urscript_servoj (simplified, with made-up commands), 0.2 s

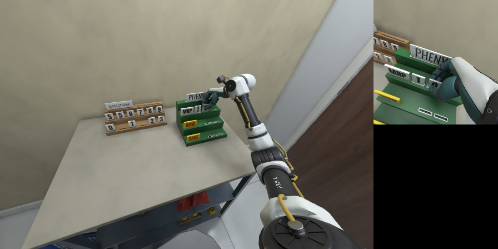R joints 44 49 94 61 -85 25, 580 -428 147, 12 41 -90, 98 -18 5, 12, tips 15 33 124, 24 60 125, 6 59 125, -10 40 64, -21 39 57. Torso joints 266. Base. Head -28 35. Camera 119 -47 513, 66 -38 -65, -47 -88 5
servoj([0.7692, 0.8477, 1.6345, 1.0596, -1.4872, 0.4385])
rq_move(224)
set_thumb([0.015, 0.033, 0.124])
set_index([0.024, 0.060, 0.125])
set_middle([0.006, 0.059, 0.125])
set_ring([-0.010, 0.040, 0.064])
set_little([-0.021, 0.039, 0.057])
set_torso([0.266])
set_base([0.000, 0.000, 0.0000])
set_head([-0.4921, 0.6148])

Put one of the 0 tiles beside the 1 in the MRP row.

servoj([0.8010, 0.8518, 1.6396, 1.0651, -1.5206, 0.4494])
rq_move(205)
set_thumb([0.015, 0.030, 0.124])
set_index([0.024, 0.063, 0.125])
set_middle([0.007, 0.065, 0.125])
set_ring([-0.010, 0.040, 0.066])
set_little([-0.021, 0.039, 0.060])
